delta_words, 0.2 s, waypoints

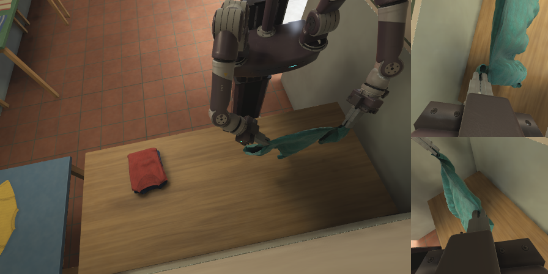R 172 778 351, 78 60 -19, -26 2 -97, 3. L 488 768 409, -29 82 -48, -25 42 87, 5. Base. Camera 2073, -7 90 44, 100 7 0

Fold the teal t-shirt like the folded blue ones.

R right 2 down 9 near 17 cw 1 close 3 L right 3 down 7 near 16 tipnear 1 ccw 1 tipright 1 close 1 B501500500
